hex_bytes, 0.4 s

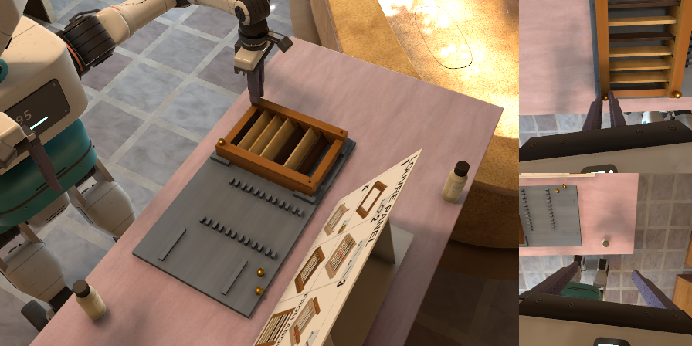R -406 691 462, 0 100 0, -64 0 -77, 128. L -38 946 978, 0 100 0, -41 0 -91, 15. Base. Camera 1023, -3 79 61, 100 3 0

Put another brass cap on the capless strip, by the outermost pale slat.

800800800800800800000800800800800800800C48800800800
